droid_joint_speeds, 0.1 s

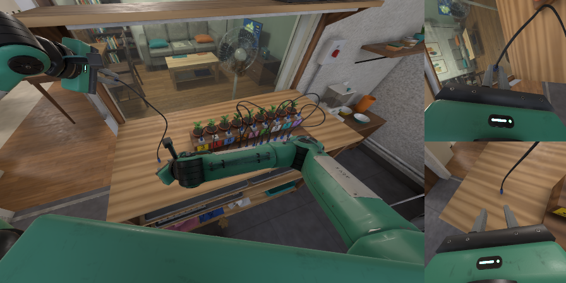R joints 68 4 -92 118 28 -70 60, 398 224 127, 40 64 -66, 85 -53 0, 39. L joints 75 78 -43 132 71 -82 -50, 529 368 400, 78 -4 -63, -62 16 -77, 11. Torso joints 696. Base. Head 6 49. Camera 132 12 604, 65 7 -76, 11 -99 0

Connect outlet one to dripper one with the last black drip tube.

[0.06, -0.02, -0.04, -0.61, 0.41, 0.71, -0.57, 0.64, -0.01, -0.01, -0.01, -0.01, -0.01, 0.01, -0.01, 1.00, 0.000, 0.000, 0.000, 0.00, 0.00, 0.00]
